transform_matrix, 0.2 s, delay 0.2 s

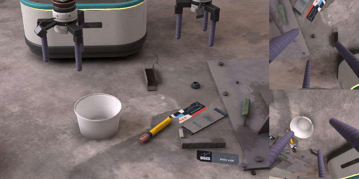R 622 -22 244, 0 0 -100, 0 -100 0, 116. L 456 392 227, 0 0 -100, 0 -100 0, 115. Camera 1796 113 888, -84 4 -54, 5 100 0
right matrix: 1.000 0.001 -0.001 0.622 0.001 -1.000 -0.002 -0.022 -0.001 0.002 -1.000 0.244; gripper: 0.116
left matrix: 1.000 -0.001 -0.002 0.456 -0.001 -1.000 -0.002 0.392 -0.002 0.002 -1.000 0.227; gripper: 0.115

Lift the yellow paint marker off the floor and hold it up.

right matrix: 1.000 0.001 0.000 0.621 0.001 -1.000 -0.001 -0.022 0.000 0.001 -1.000 0.244
left matrix: 0.979 -0.205 0.004 0.510 -0.205 -0.979 0.000 0.357 0.004 -0.001 -1.000 0.205; gripper: 0.066
